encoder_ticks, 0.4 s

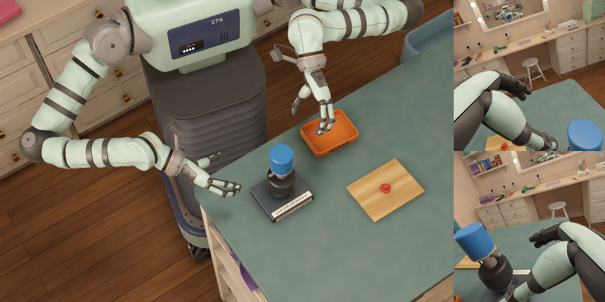R joints 40 62 -36 129 -134 40 -101, 447 -68 171, -8 88 -46, 100 8 -2, 81, tips 13 -10 103, 18 89 104, 3 90 105. L joints 80 67 -40 135 96 -112 147, 462 127 296, 27 -44 -86, -93 -36 -11, 70, tips 13 2 105, 18 -81 105, 3 -80 105. Torso joints 242. Camera 1239 -251 1565, -51 12 -85, 34 94 -7
2505,2755,1636,3511,523,2505,904,81,13,-10,103,18,89,104,3,90,105,2954,2811,1595,3583,3143,774,3716,70,13,2,105,18,-81,105,3,-80,105,242

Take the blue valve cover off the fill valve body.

2525,2679,1561,3429,570,2425,822,81,13,-10,103,18,89,104,3,90,105,3110,2660,1406,3489,3233,647,3909,70,13,2,104,18,-81,105,3,-81,105,242
